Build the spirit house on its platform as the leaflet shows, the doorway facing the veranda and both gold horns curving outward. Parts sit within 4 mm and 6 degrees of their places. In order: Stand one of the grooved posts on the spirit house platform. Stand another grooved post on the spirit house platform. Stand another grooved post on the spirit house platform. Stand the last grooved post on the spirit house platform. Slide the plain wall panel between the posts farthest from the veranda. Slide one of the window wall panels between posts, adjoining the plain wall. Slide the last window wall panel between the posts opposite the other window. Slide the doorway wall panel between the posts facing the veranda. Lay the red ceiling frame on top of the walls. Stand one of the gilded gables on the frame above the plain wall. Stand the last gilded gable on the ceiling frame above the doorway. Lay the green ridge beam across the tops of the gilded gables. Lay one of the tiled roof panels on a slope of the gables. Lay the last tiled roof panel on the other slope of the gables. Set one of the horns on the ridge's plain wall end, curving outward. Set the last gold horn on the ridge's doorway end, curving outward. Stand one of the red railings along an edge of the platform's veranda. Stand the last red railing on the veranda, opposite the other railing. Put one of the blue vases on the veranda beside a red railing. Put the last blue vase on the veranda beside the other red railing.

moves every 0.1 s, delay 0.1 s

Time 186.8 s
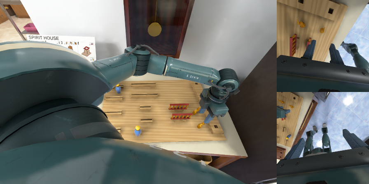C549 R596549259500600500566500425110e613506187 L576633327501600498506498400040e504568341 E549549

L506513499
L501509499
L500503499501500500500
L500500500
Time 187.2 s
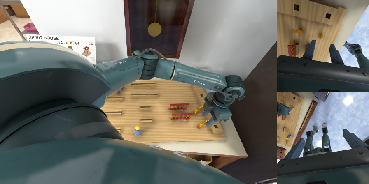C549 R596549259500600500566500425110e613506186 L578637326500600500503500400040e506569339 E549549

L500500500500500500500
L500502501
L499507505
L499514508501499500500
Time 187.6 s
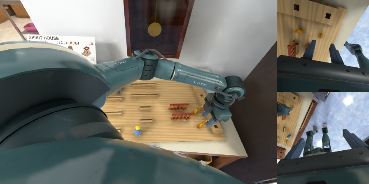C549 R596549259500600500566500425110e613506186 L578637327500600500503500400040e506569339 E549549

L498522507
L499527502
L500531500
L501531500
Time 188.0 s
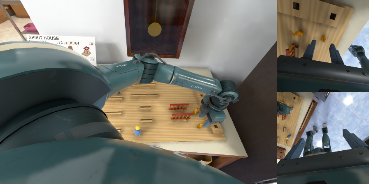C549 R596549259500600500566500425110e613506186 L578647329500600501504501400040e506574336 E549549

L500527500
L500520500500500500460
L500512500
L500505501
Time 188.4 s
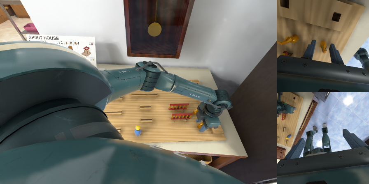C549 R596549259500600500566500425110e613506186 L578657329499600501504501400034e508577333 E549549

hold
hold
hold
hold
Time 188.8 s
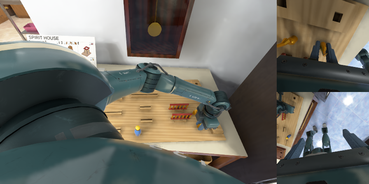C549 R596549259500600500566500425110e613506186 L578658329500600501504501400018e508577333 E549549

hold
L500493500
L500484500
L499474501500498500500
L496469501500496500500
L491467503499494500500
